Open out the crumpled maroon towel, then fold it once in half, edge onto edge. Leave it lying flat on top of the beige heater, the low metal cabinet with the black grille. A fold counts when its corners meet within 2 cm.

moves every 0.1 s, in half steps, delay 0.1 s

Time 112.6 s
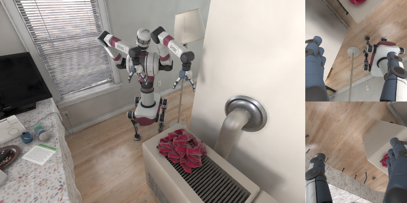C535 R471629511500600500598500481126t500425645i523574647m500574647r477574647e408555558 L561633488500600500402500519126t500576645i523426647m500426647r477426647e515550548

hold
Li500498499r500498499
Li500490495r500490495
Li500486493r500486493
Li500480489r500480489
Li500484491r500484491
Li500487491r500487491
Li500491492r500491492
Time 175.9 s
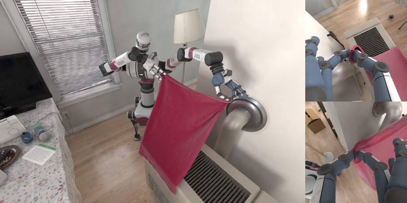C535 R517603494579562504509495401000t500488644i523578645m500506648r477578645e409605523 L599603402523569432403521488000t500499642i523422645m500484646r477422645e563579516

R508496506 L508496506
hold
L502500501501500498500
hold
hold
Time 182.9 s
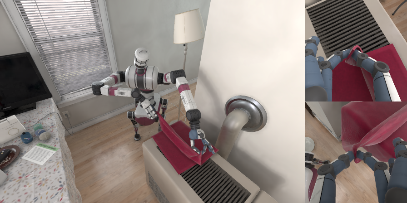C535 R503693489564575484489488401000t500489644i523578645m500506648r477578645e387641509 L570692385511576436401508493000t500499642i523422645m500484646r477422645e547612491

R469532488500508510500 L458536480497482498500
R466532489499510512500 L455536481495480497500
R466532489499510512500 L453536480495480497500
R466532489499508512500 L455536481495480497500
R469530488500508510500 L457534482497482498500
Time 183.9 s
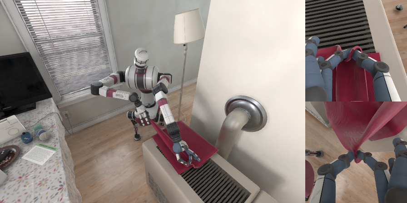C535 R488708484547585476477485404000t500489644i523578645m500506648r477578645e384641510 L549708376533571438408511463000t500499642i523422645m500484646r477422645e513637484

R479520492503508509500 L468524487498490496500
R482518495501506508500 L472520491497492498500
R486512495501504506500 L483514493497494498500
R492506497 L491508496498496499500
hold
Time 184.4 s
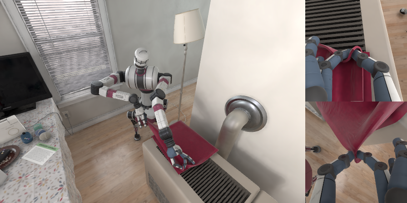C535 R483713482539588475473485405000t500489644i523578645m500506648r477578645e384641510 L542713373540569440411512455000t500499642i523422645m500484646r477422645e509650484

hold
hold
R497500500 L498502499506516499500
R493500500 L497504498509530497500
R490500500 L496502499509536497500
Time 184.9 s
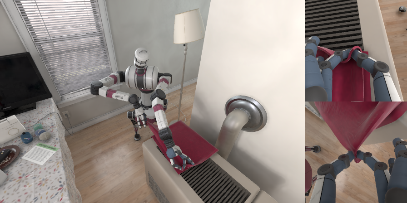C535 R482713482539588475473485405000t500489644i523578645m500506648r477578645e383641510 L541714373535571439408515464000t500499642i523422645m500484646r477422645e511648484

R488500499 L496504499509538497500
R490500498 L494504498511538498500
R491500499 L495504497511538498500
R491500499 L495502497509538497500
R488500499 L495502497509540497500
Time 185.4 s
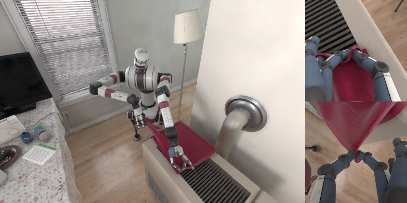C535 R479713481539588475473485405000t500489644i523578645m500506648r477578645e381641512 L539715372516576437402520499000t500499642i523422645m500484646r477422645e522640482

R488500499 L495502497511540498500
R491500499 L497502498509536497500
R496500499 L498502499507522497500
hold
hold
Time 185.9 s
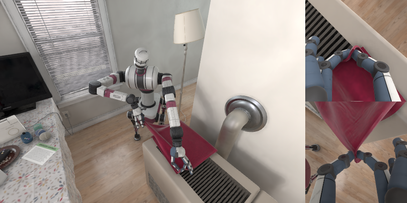C535 R477713481539588475473485405000t500489644i523578645m500506648r477578645e379641512 L538716372503580440405521523000t500499642i523422645m500484646r477422645e531640481

hold
R507488505501498498500 L505486503503504500500
R513474509505494493500 L511470508504508498500
R521458515507488490500 L517452514508510496500
R525448520509486487500 L521442519509512494500
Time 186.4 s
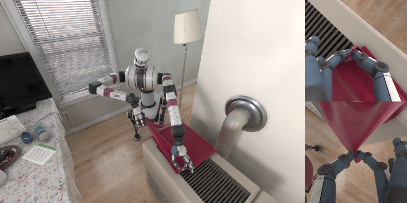C535 R479709483542588478476487404000t500489644i523578645m500506648r477578645e379640513 L540712373501581441406521527000t500499642i523422645m500484646r477422645e533637481

R528444522510486485500e493502503 L523434519512514494500
R531444522512486486500 L525434520512514494500
R531446522512486486500 L525436520510512492500
R533444523510486485500 L528436522510512492500
R536444525510486485500 L530436523510512492500
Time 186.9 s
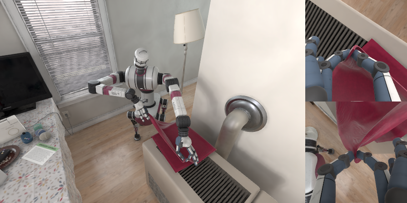C535 R487695489555583492487499401000t500489645i523578645m500506648r477578645e378639513 L546695379500586449411524540000t500499642i523422645m500484645r477422645e537625484

R536446525510488485500 L531438522509512494500
R537448524509488487500 L533442523509510494500
R538448526509488487500 L533440526507510493500
R538448526509488487500 L532440525507510493500
R536450525508490486500 L530442523507510493500
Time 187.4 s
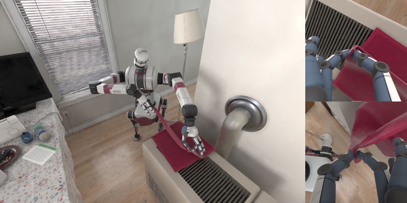C535 R497680496565576506499508400000t500488645i523578645m500506648r477578645e382640511 L554679385501589455417526550000t500499642i523422645m500485645r477422645e542616488

R531460519508492489500 L526454518506508495500
R522470513506494492500 L520466514505506496500
R511484508503496495500 L511482508
Lm500540474
hold
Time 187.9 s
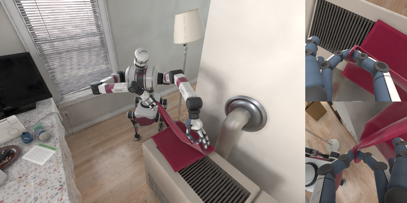C535 R503672500569571513505513401000t500488645i523578645m500506648r477578645e386640509 L560670389502591459421526555000t500499642i523422645m500485645r477422645e545611491

hold
R494510498499500502500 L492512497500502500500
R486524495498502503500 L483526496500506500500
R476540493498504503500 L473542493500508500500
R472548491497506505500 L468552490498508499500
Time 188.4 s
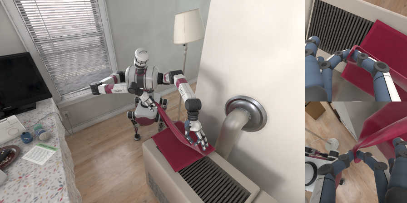C535 R501676499569572512504512401000t500488645i523578645m500506648r477578645e385641510 L557673388501591459422526558000t500499642i523422645m500485645r477422645e544612491

R468552490495508507500 L464556489498510499500
R468552490495508507500 L464558489500510500500
R470552491495506507500 L467556492500510500500
R472550491495506507500 L468554490500508500500
R474544489495506507500 L471550492500508500500
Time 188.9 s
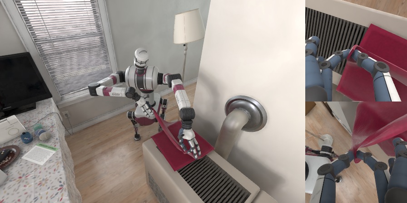C535 R493691496565576504497508400000t500488645i523578645m500506648r477578645e377645512 L547689386498591459428527564000t500499642i523422645m500485645r477422645e541619487

R475540490497504505500 L474546492498506499500
R477538491498504506500 L477544491500506500500
R479538492499504504500 L477544491499506502500
R480538491499504504500 L480542491499506502500
R479536492497504505500 L481542492497506500500
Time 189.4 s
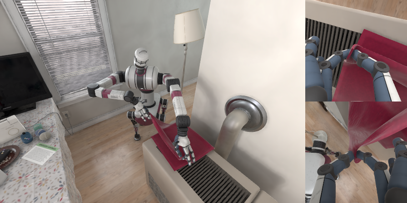C535 R487701493562579500493506400000t500488645i523578645m500506648r477578645e374649514 L541701383495591459432527568000t500499642i523422645m500485646r477422645e538627484

R479534492497504505500 L481540492
R480534491498504506500 L481542492498504499500
R480536491499504504500 L480542491500506500500
R480536491499504504500 L480542491500506500500
R483528493498504503500 L483532493
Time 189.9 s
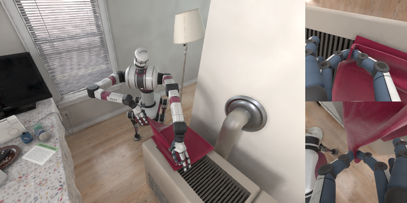C535 R482710491559581497489504401000t500488645i523578645m500506648r477578645e372650515 L536711381494591459434528570000t500499642i523422645m500485646r477422645e537634482

R488518496498504503500 L488522496497504500500
R494510498 L494512498
hold
hold
hold
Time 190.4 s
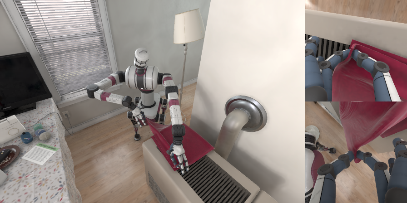C535 R479713490557582495487502401000t500489645i523578645m500506648r477578645e371652516 L534715380493590458436528571000t500499642i523422645m500485646r477422645e536639481

hold
L500498500t500484491i500498499m500535481r500498499
Lt500518508i500488494m500503502r500488494
L501496498t500557509i500482489m500459505r500482489
L500494497t500568505i500484490m500445501r500483490
L501492498t500570494i500488491m500443497r500487491
L500498503503498500500t500560484i500490492m500468494r500490492
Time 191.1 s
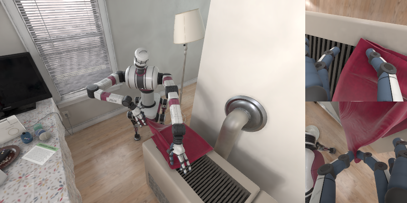C535 R479713490557582494487502401000t500489645i523578645m500506648r477578645e371652516 L534713380492590457436529571076t500540653i523406636m500446652r477405636e536639481

L502494504502488504500t500548479m500488496
L502478504498480506500t500532481
L504460508494472508500r500497497
L508456513494470508500t500496503
L516470519495468511500t500485510
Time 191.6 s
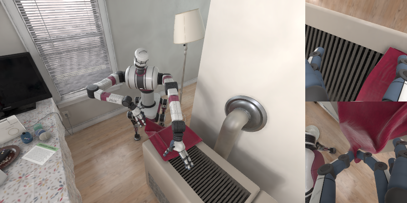C535 R479713490557582495487502401000t500489645i523578645m500506648r477578645e371652516 L535707381495589455424525560126t500595633i523398629m500426646r477400631e535631482

L521482522492466511500t500482512
L523488526490464510500t500486508
L525492530490466510500
L527498531490466510500
L528500529490466510500t500498501
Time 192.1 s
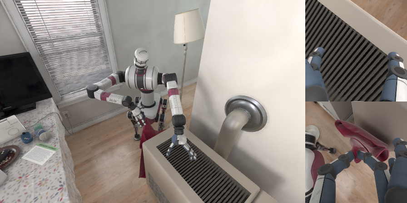C535 R479713490557582495487503401000t500489645i523578645m500506648r477578645e371652516 L542703389501584447406519528126t500577644i523398629m500426646r477400631e533615489

Rt500515493m500473484 L527496528490464510500
Rt500518491i500500499m500469480r500500499 L527496528490464510500
Rt500517491m500470481 L528498529490466510500
Rt500514494i500499500m500475486r500499500 L527498528490466510500
Rt500516492m500471482 L527498531492466511500
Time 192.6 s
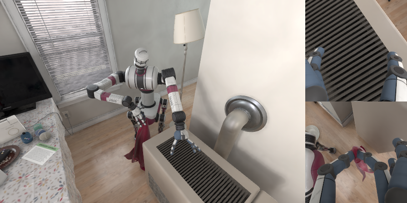C535 R479713490557582495487503401000t500489644i523577645m500506648r477577645e371652516 L549702395510580441401512499126t500576645i523398629m500426646r477400631e530609492

Rt500513494m500475486 L525498530489464512500
L528498529489464512500
L526498526490468510500
L516498516495480507500
L505500506
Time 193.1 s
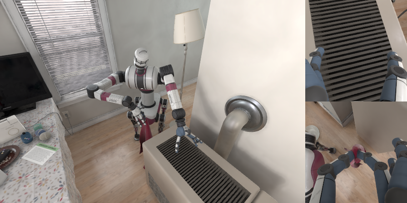C535 R479713490557582495487502401000t500489644i523577645m500506648r477577645e371652516 L556701403521576439405500468126t500576645i523398629m500426646r477400631e527604496

Ri500501500r500501500
hold
hold
hold
hold
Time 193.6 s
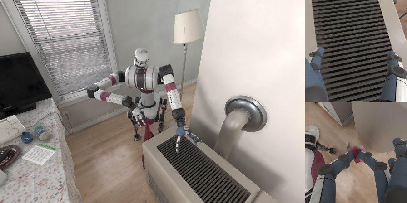C535 R479713490557582495487502401000t500489644i523578645m500506648r477578645e371652516 L556701403521576439406500467126t500576645i523398629m500426646r477400631e526604496

hold
hold
hold
hold
hold
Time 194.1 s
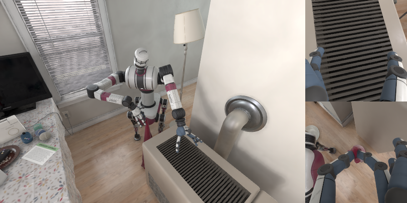C535 R479713490557582495487502401000t500489644i523578645m500506648r477578645e371652516 L556701403521577439405500467126t500576645i523398629m500426646r477400631e526604496

hold
hold
hold
hold
hold
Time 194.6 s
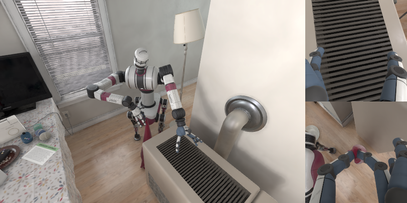C535 R479713490557582495487502401000t500489644i523578645m500506648r477578645e371652516 L556701403521577439405500467126t500576645i523398629m500426646r477400631e526604496

hold
hold
hold
hold
hold
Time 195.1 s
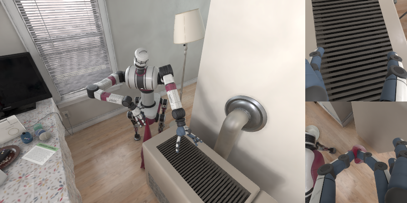C535 R479713490557582495487502401000t500489644i523578645m500506648r477578645e371652516 L556701403521577439405500467126t500576645i523398629m500426646r477400631e526604496

hold
hold
hold
hold
hold
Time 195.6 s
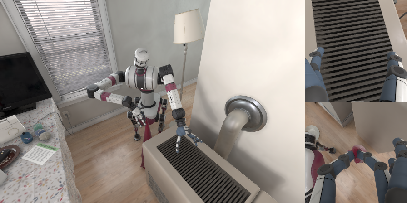C535 R479713490557582495487502401000t500489644i523578645m500506648r477578645e371652516 L556701403521577439405500467126t500576645i523398629m500426646r477400631e526604496

R500494500
R497476498500500497500 L496496502504498501500
R493450495498502496500 L492490501509496504500
R490420490496504492500 L483484503516496509500
R486398488495506489500 L482482505519494511500
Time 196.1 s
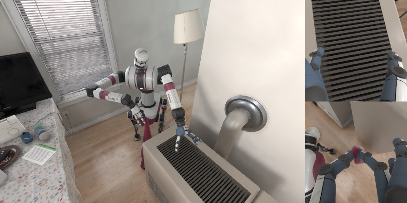C535 R479706489559581493486502401000t500489644i523578645m500506648r477578645e370650517 L555700403520580443406499466126t500576645i523398629m500426646r477400631e523604496

R485386487495506489500t500517492m500471482 L481480503522492510500
R485384487495504489500t500519490m500467478 L479478502524492512500r500497497
R488386486495504489500t500522488m500463474 L479480505522494513500
R486386485495506489500t500525486m500460470 L479480505521494512500
R486386485496506488500t500527484m500457466 L478478507522494510500
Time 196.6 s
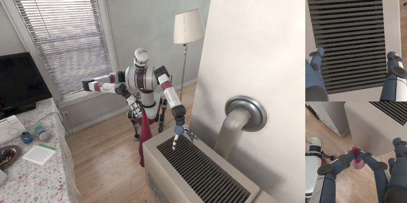C535 R475677486565574486481499402000t500489644i523578645m500506648r477578645e363639523 L549695405514591461409496460126t500576645i523398629m500426646r477400631e517607495

R484388484495506487500t500528483m500456464 L477478508521492512500
R485388482494506488500 L475480512520492514500
R485386482492508487500 L473480515518492513500
R485386482493508485500 L471478517518492513500
R484388481491508484500 L470478515518490513500
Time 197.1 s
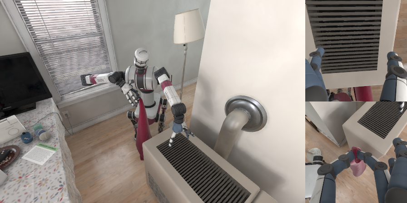C535 R471646481572566478475496403000t500489644i523578645m500505647r477578645e360630528 L542689408506598479412495452126t500576645i523398629m500426646r477400631e518609494

R487388481490508486500 L470480515517490514500
R487388481490508486500 L470480518517490514500
R487388481491506484500e506466512 L470480518518490513500
R484388481493508485500 L469480517518492513500
R484388481490510486500 L465482519520492514500
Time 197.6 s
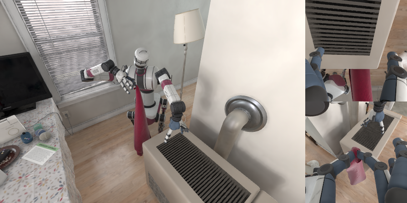C535 R467614476578553468467492406000t500490644i523578645m500505647r477578645e361620532 L533683413495600496418493443126t500576645i523398629m500426646r477400631e520611492

R487390481490510486500 L464484521520490514500
R487390481490510486500 L462484520520490514500
R485388482489510485500 L461482521520490514500
R485386482489510485500 L458482525521490515500
R487388481489512485500 L457484524521490515500
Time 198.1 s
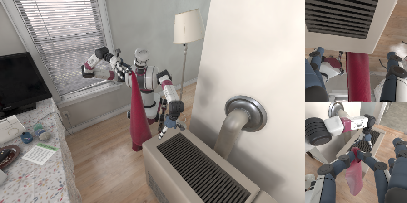C535 R463587471581541458458489410000t500490644i523578645m500506647r477578645e365613533 L524679419483598511424494435126t500576645i523398629m500426646r477400631e522613491

R488388479489512485500 L458484522521490515500
R488390482489510485500 L459484520520490514500
R489410488491510489500 L467488519516492511500
R492436490494508491500e525484496 L475492514513494509500
R495466494e515496493 L487494508
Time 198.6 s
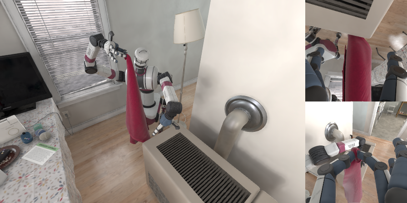C535 R460560466580529448449487415000t500490644i523578645m500506647r477578645e373603534 L513675424471592525430498428126t500576645i523398629m500426646r477400631e524616489

R498490496498502496500e502506494
Re497500500
R500498503
R500500500
hold
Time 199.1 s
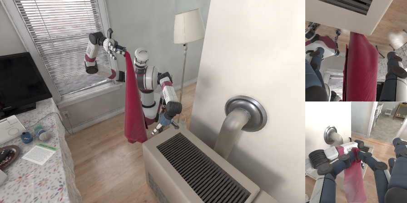C535 R460558466580526447448487416000t500490644i523578645m500506647r477578645e375602533 L512675425470592527431498428126t500576645i523398629m500426646r477400631e524616489

hold
L503502502t500499500m500501500r500498498
L520518521500494503500t500490500m500510500
L540534540500486503500t500488500m500512500
L551538553502482501500t500489500m500512500
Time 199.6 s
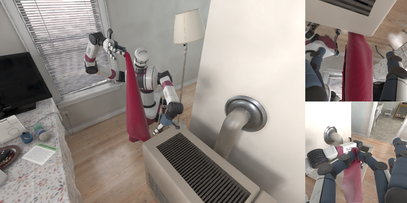C535 R460558465580526447448487416000t500490644i523578645m500506647r477578645e375602533 L515677428468591526433497426121t500571646i523398629m500432647r477400632e524614490

L552540555503484500500t500491499m500511500
L551542553503484500500t500492500m500505500
L551542553502484501500t500493500m500505500
L551540553502484501500t500494500m500504500
L548536550502486501500t500498501i500502501m500513501r500498498
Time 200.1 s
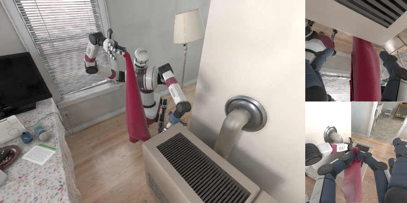C535 R460558466580526447448487416000t500490644i523578645m500506647r477578645e375602533 L528688442462590522446498416096t500558646i523398629m500444647r477400632e525603497

L530524531503490500500t500502499i500499500m500502500r500497497
Lt500499499
Lt500496500i500499500m500505500r500497497
Lt500484500i500504504m500523498r500499499
Lt500498500i500500501m500498500r500497498
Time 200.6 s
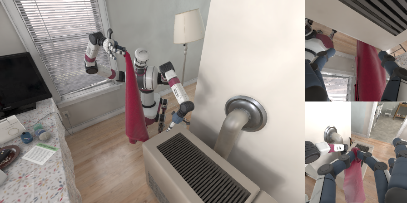C535 R460558466580526447448487416000t500490644i523578645m500506647r477578645e375602533 L534692447461590520451499413087t500556645i523397629m500451647r477401633e528600498

R500494503 L500496500r500497498
R501480508497500500500e508488503 L502480501497500500500m500485500r500496496e508484510
R503460517e513474509 L500458503r500497497e517466521
R505442521496500499500e519456518 L502440504496500499500r500497497e523456526
R501440516e523452519 L499442504497500500500r500497498e523460523
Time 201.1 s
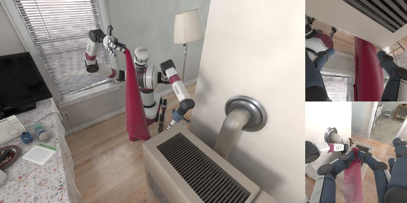C535 R460551468580526446448486416000t500490644i523578645m500506647r477578645e377600534 L534686447461590519451497413089t500554645i523399630m500448647r477401632e529597500

R499456502e522460513 L499456502e519472515
R500464493500502500500e520464514 L500466497r500497497e515478513
R500462500e519460515 L500464500r500498498e516476511
R500458503e522456518 L500458503e518476513
R499466494500500500500e521462515 L500468500e518484510
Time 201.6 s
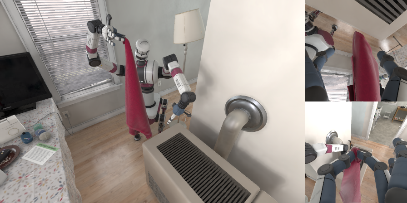C535 R461539470580525446448484416000t500490644i523578645m500506647r477578645e382588538 L534673448461590518451496413089t500554645i523399630m500447647r477398629e534588505

R495476482503500500500e522466513 L500478497503500500500e517492507
R497484481503500500500e519472511 L499486494e518498505
R496496485503502500500e511486505 L501498498503500500500e516506501
R498506489 L500508500
hold
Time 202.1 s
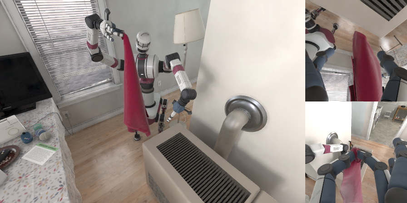C535 R460534467580526446448486416000t500490644i523578645m500506647r477578645e387580542 L534669448461590520451498413089t500554645i523399630m500447647r477397629e539587507

R499500494
hold
hold
L485498511505498513500t500498500m500501500
R498502496501500498500 L471500521512496525500t500490500m500510500
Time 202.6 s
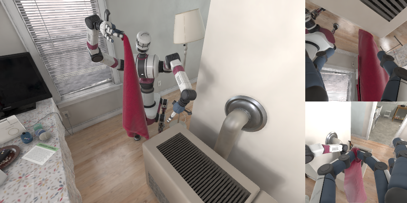C535 R460535466580526446448486416000t500490644i523578645m500506647r477578645e387581541 L533670447460589520451498413089t500554645i523399630m500447647r477397629e539587507

L465496529514494532500t500488500m500512500
R501494506 L465494532513494534500m500512500
L465496532513494534500m500512500
L465498529514494532500t500496500m500512500
L465498529514494532500t500496500m500505500
